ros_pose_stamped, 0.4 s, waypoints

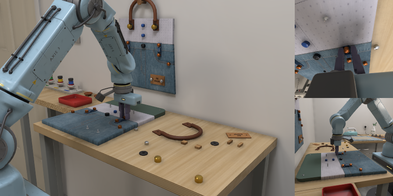R 576 77 33, 1 0 -100, -1 -100 0, 16. Camera -172 -667 393, 74 62 -27, 64 -77 -1
pose: {position: {x: 0.5759, y: 0.0768, z: 0.0331}, orientation: {x: 1.000, y: -0.003, z: 0.003, w: 0.001}}
gripper: {position: 0.0164}

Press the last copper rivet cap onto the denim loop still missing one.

pose: {position: {x: 0.5760, y: 0.0766, z: 0.0310}, orientation: {x: 1.000, y: -0.003, z: 0.002, w: 0.000}}
gripper: {position: 0.0225}
